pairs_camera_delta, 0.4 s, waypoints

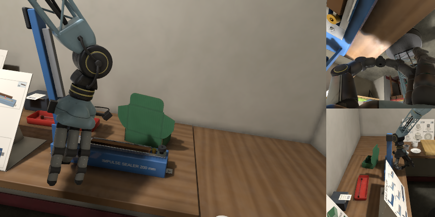R -281 130 570, -37 91 18, 52 36 -78, 21, tips 0 -23 157, 30 95 177, 0 21 160, -30 97 176. Camera 437, 12 -93 -34

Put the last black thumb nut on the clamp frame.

position x=+12 y=-43 z=+66 rotation rx=-0.6 ry=+0.0 rz=-0.3 grip=-14 thumb thumb_x=+0 thumb_y=+5 thumb_z=-3 index index_x=+0 index_y=+0 index_z=+0 middle middle_x=+0 middle_y=-11 middle_z=-5 ring ring_x=+0 ring_y=-2 ring_z=+1
